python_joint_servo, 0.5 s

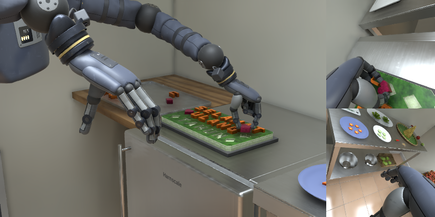R joints -6 104 2 122 75 -49 43, 473 -387 251, 0 0 -100, 100 0 0, 96, tips 15 -12 123, 21 106 124, 4 106 125, -13 107 122, -28 104 102. L joints 72 38 -92 81 43 -56 66, 660 213 62, 0 0 -100, -99 -11 0, 13, tips 15 -27 124, 15 -65 126, 7 -45 63, -10 -43 56, -22 -42 51. Torso joints 772. Base. Camera 696 -1068 510, -20 93 -30, 98 21 -2
right.servo_j([-0.101, 1.821, 0.029, 2.123, 1.314, -0.855, 0.751])
right.gripper.move(0.096)
right.move_thumb(0.015, -0.012, 0.123)
right.move_index(0.021, 0.106, 0.124)
right.move_middle(0.004, 0.106, 0.125)
right.move_ring(-0.013, 0.107, 0.122)
right.move_little(-0.028, 0.104, 0.102)
left.servo_j([1.262, 0.666, -1.603, 1.418, 0.755, -0.972, 1.156])
left.gripper.move(0.013)
left.move_thumb(0.015, -0.027, 0.124)
left.move_index(0.015, -0.065, 0.126)
left.move_middle(0.007, -0.045, 0.063)
left.move_ring(-0.010, -0.043, 0.056)
left.move_little(-0.022, -0.042, 0.051)
torso.move(0.772)
base.move(0.000, 0.000, 0.000)

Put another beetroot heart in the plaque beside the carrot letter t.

right.servo_j([-0.103, 1.822, 0.031, 2.124, 1.314, -0.855, 0.752])
left.servo_j([1.240, 0.660, -1.605, 1.403, 0.734, -0.953, 1.165])
left.gripper.move(0.000)
left.move_thumb(0.015, -0.037, 0.122)
left.move_index(0.016, -0.056, 0.124)
left.move_ring(-0.010, -0.043, 0.055)
